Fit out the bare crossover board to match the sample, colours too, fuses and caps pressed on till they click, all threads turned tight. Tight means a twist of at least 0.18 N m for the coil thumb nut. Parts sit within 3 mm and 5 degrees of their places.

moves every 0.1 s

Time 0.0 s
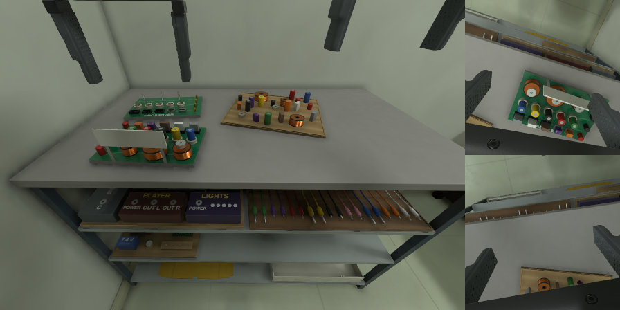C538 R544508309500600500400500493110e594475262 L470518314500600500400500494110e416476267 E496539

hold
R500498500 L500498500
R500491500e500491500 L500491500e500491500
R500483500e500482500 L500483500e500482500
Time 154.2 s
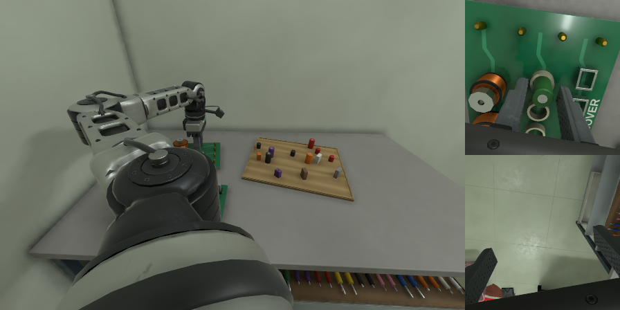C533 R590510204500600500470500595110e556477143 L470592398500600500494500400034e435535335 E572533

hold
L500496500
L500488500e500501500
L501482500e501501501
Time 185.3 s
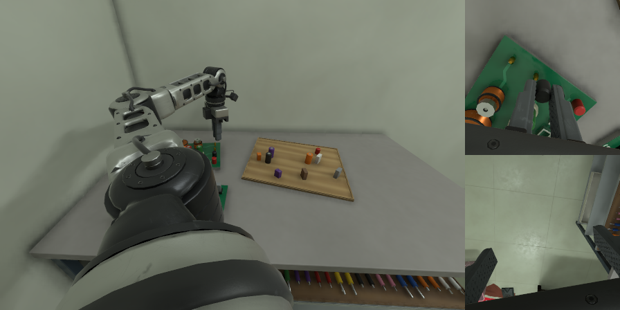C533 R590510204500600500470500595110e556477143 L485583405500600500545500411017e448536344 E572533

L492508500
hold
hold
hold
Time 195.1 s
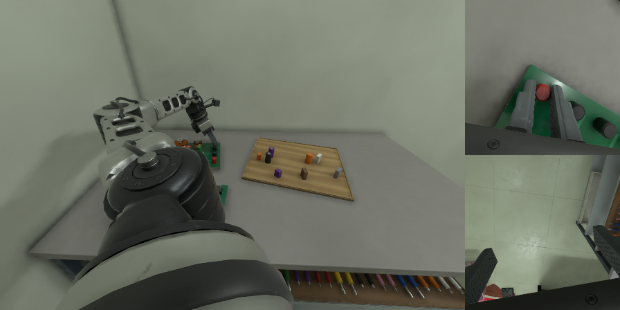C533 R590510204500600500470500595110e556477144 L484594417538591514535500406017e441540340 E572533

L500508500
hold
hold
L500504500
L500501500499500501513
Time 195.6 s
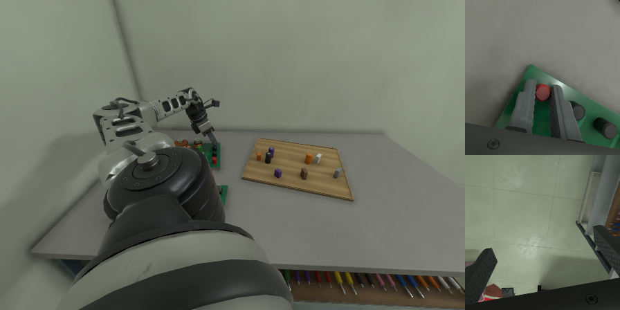C533 R590510204500600500470500595110e556477144 L484594417539591515535500406017e441540340 E572533

L500500500
hold
hold
L500498500
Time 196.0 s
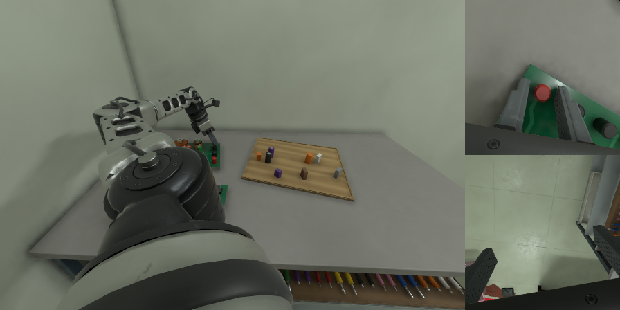C533 R590510204500600500470500595110e556477144 L484594417538591514535500406030e441539340 E572533

L500492500
L500484500
L500475500e500498500
L503471499500499500496e500499500
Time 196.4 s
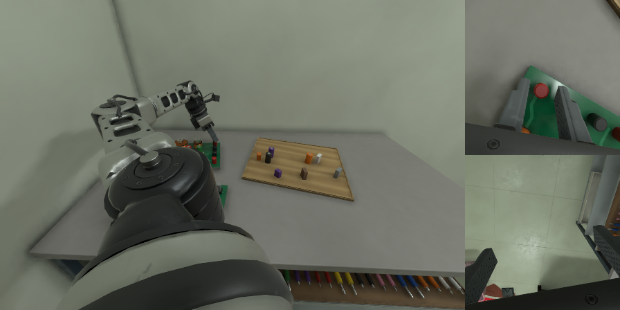C533 R590510204500600500470500595110e556477144 L484588417538591514535500406030e441539340 E572533

L513479494500499501500e500497501
L524490489499498503500
L539497483498496505500
L551499477498495505500
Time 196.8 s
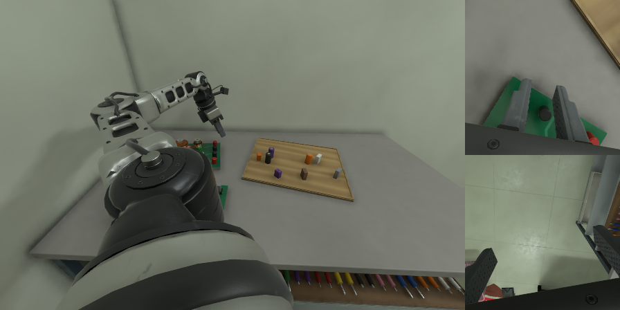C533 R590510204500600500470500595110e556477143 L494582412534593514538500408026e442537341 E572533

L556501474497495505500
L557501474497494506500
L557500474497494506500
L557500473497494505500
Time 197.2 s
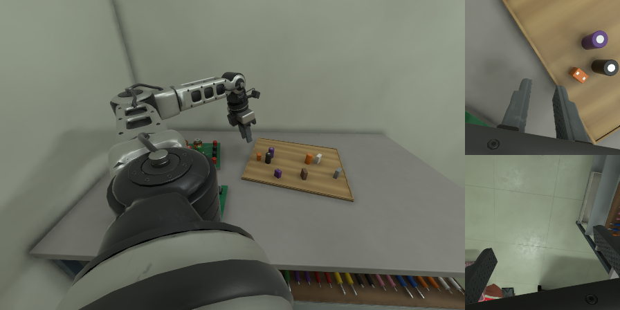C533 R590510204500600500470500595110e556477143 L519582400524596513546500411026e451534346 E572533

L557500473497494505500
L557501473496495505500
L557501474496495505500
L557501474496494505500
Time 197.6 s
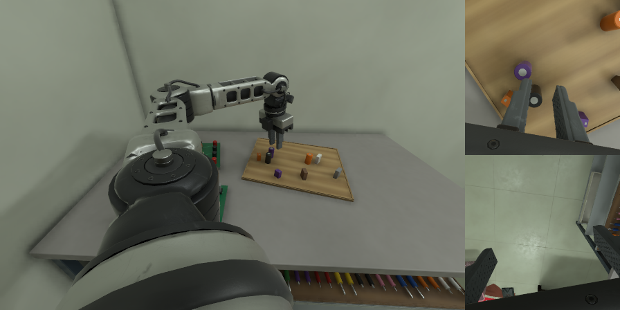C533 R590510204500600500470500595110e556477143 L544582388515598509553500415026e470534353 E572533

L557500474497494505500
Re500500501 L557500473497494505500e560496502
L557500473496495505500e562494497
L557500474496495505500
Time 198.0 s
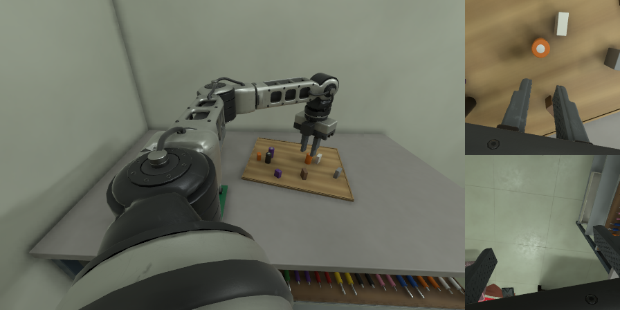C533 R590510204500600500470500595110e556477144 L569582376506600505560500420026e496532354 E572533

L552505475497495505500
L546508478497496504500
L530509485498497502500
L516507492
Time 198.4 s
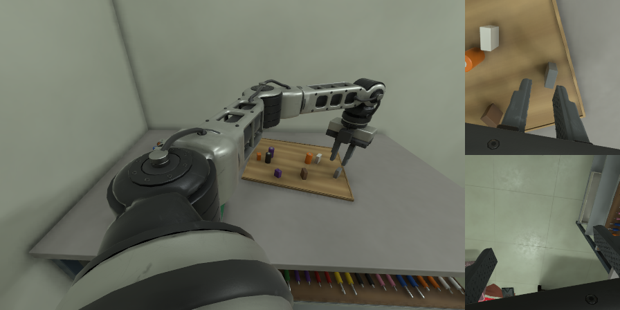C533 R590510204500600500470500595110e556477144 L588585367500600500565500424026e518533348 E572533

L506504498500499500500
hold
hold
hold
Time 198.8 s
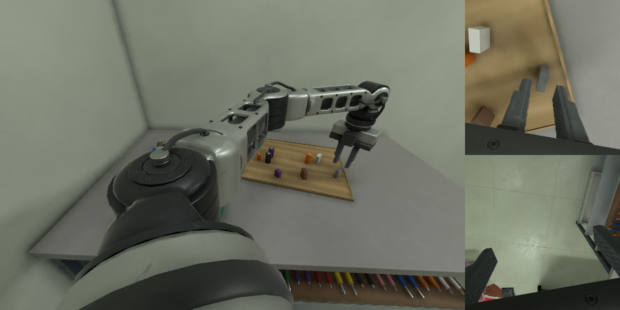C533 R590510204500600500470500595110e556477144 L589586366499600500566500425026e520533347 E572533

L499506500500501499500
L499512499500502500500
L499517500500502500500
L500519500
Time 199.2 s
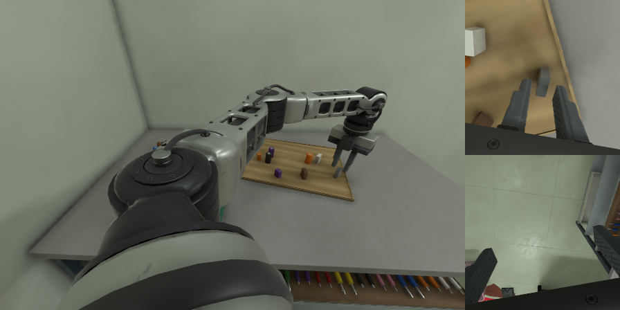C533 R590510204500600500470500595110e556477144 L589591366500600500564500423026e519535347 E572533

L500515500
L500508500
hold
hold
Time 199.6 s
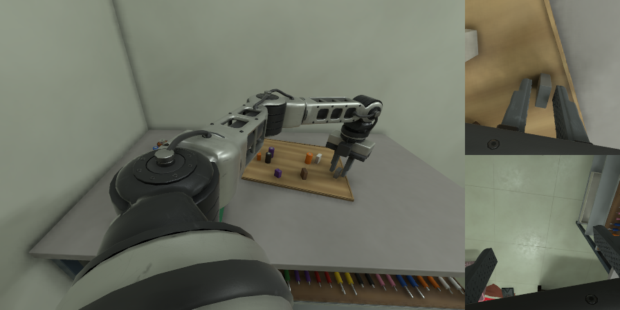C533 R590510204500600500470500595110e556477144 L589595366500600500564500423026e519537347 E572533

L500500500
hold
L500500500500500500474
hold
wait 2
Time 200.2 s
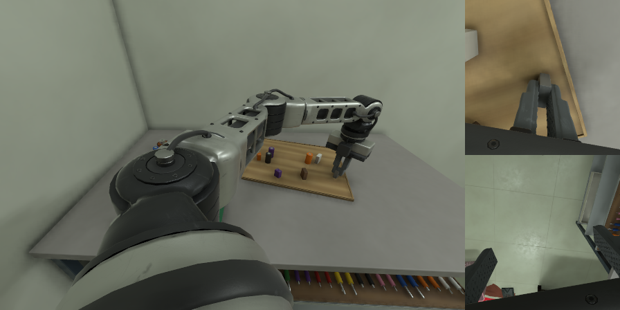C533 R590510204500600500470500595110e556477144 L589595366500600500564500423011e519537347 E572533

L500499500
L500492500
L500483500
L497471500
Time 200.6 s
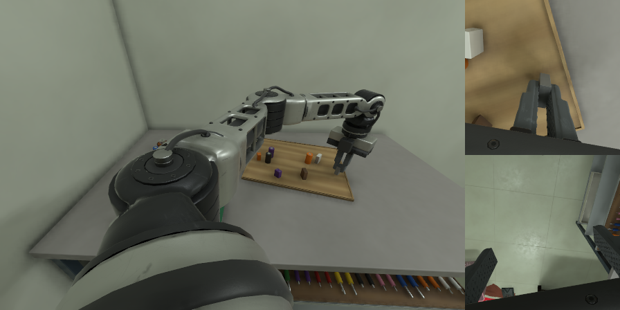C533 R590510204500600500470500595110e556477144 L589590366500600500564500423011e519535347 E572533

L491465501500501500500
L476471502500503500500
L460482504500505500500
L446492506499506501500
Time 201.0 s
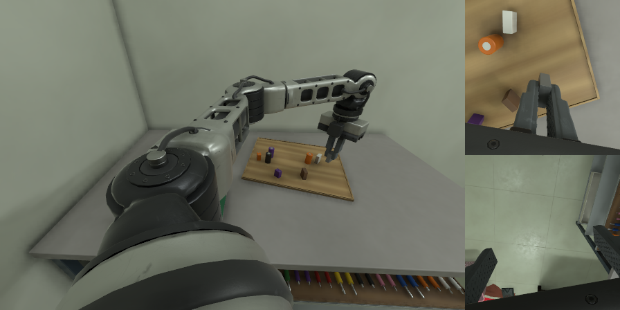C533 R590510204500600500470500595110e556477144 L576579368501600501560500420011e508531351 E572533

L439498506499507501500
L436500506499508500500
L435501506499508500500
L435501506500508501500
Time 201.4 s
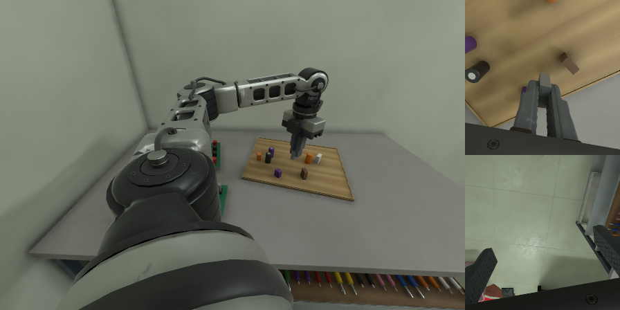C533 R590510204500600500470500595110e556477144 L548579371501600500551500414011e481533355 E572533

L435500506500508501500
L435500507499507501500
L435501507499507501500e446504482
Re500500501 L435501506500508501500e449507477
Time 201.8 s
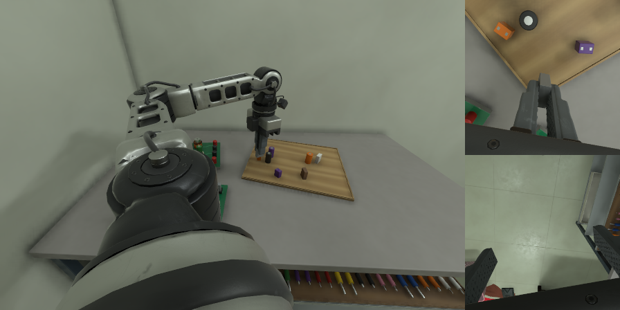C533 R590510204500600500470500595110e556477144 L520578374500600500540500409011e456534349 E572533

L436500506500508500500e452508473
L436500506499507500500e455506470
L435501506499507501500
L436500507500508501500e464494468
